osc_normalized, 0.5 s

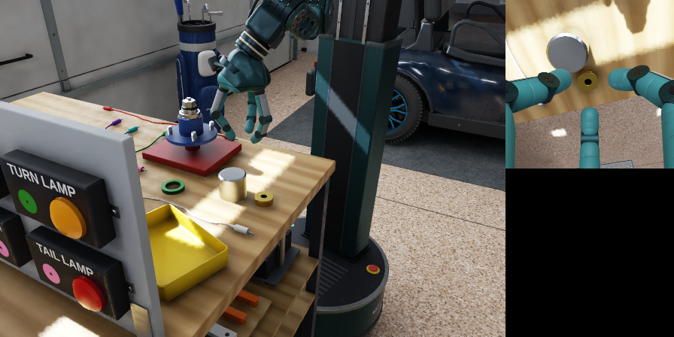R 516 135 977, 1 0 -100, -84 53 -1, 39, tips 0 -27 152, 24 14 152, -24 14 152. Base. Camera 1040 665 1308, -63 -61 -49, -70 72 0

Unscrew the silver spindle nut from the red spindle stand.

[-0.062, -0.507, 0.227, 0.002, 0.002, -0.537, 0.46, 0.000, -0.031, 0.015, 0.034, 0.020, 0.020, -0.034, 0.020, 0.020, 0.000, 0.000, 0.000]
